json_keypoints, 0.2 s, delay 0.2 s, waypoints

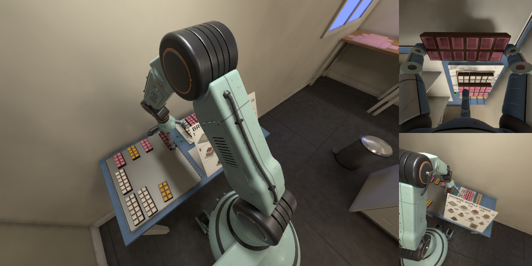R 468 23 101, 0 -18 -98, 88 -48 8, 142, tips 0 -83 146, 70 41 147, -64 37 148. Base. Camera 32 166 700, 48 -36 -80, -60 -80 0
{"arm": {"points": [467.6, 44.0, 219.5, 396.6, 61.6, 94.5, 538.5, -15.7, 108.2], "thumb": [0.0, -83.0, 146.5], "index": [69.9, 40.6, 146.5], "middle": [-64.4, 37.4, 147.6]}, "base": [0.0, 0.0, 0.000]}

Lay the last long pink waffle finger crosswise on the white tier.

{"arm": {"points": [483.1, -11.3, 219.3, 413.2, 4.8, 94.2, 552.8, -71.8, 108.5], "thumb": [0.0, -81.2, 147.2], "index": [67.6, 38.2, 147.9], "middle": [-64.4, 37.5, 147.5]}, "base": [-0.8, 0.3, 0.000]}
